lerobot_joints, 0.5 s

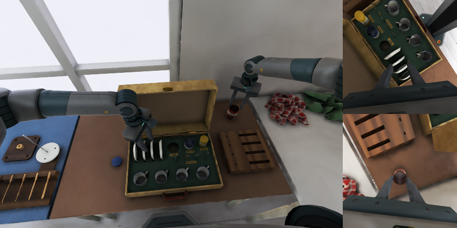R joints 80 44 -110 69 -87 62 -125, 679 -418 112, 0 0 -100, 50 87 0, 46. L joints 71 31 -98 115 -109 73 -30, 469 65 153, -6 -14 -99, -90 44 -1, 50. Torso joints 845. Base. Head -5 53. Camera 131 -8 802, 60 -5 -80, -9 -100 0
{"right_j1.pos": 79.5, "right_j2.pos": 44.1, "right_j3.pos": -109.7, "right_j4.pos": 68.9, "right_j5.pos": -87.5, "right_j6.pos": 62.1, "right_j7.pos": -124.6, "right_grip.pos": 36, "left_j1.pos": 71.4, "left_j2.pos": 31.0, "left_j3.pos": -98.2, "left_j4.pos": 115.3, "left_j5.pos": -108.6, "left_j6.pos": 73.2, "left_j7.pos": -29.9, "left_grip.pos": 39, "t1.pos": 845.1, "forward.pos": 0.0, "left.pos": 0.0, "turn_left.pos": 0.0, "pan.pos": -5.3, "tilt.pos": 52.7}

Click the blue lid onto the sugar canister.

{"right_j1.pos": 79.5, "right_j2.pos": 44.0, "right_j3.pos": -109.7, "right_j4.pos": 68.7, "right_j5.pos": -87.5, "right_j6.pos": 62.1, "right_j7.pos": -124.7, "right_grip.pos": 36, "left_j1.pos": 72.1, "left_j2.pos": 46.5, "left_j3.pos": -106.3, "left_j4.pos": 120.6, "left_j5.pos": -116.0, "left_j6.pos": 71.3, "left_j7.pos": -52.8, "left_grip.pos": 39, "t1.pos": 845.3, "forward.pos": -0.1, "left.pos": 0.0, "turn_left.pos": 0.0, "pan.pos": -5.3, "tilt.pos": 52.7}
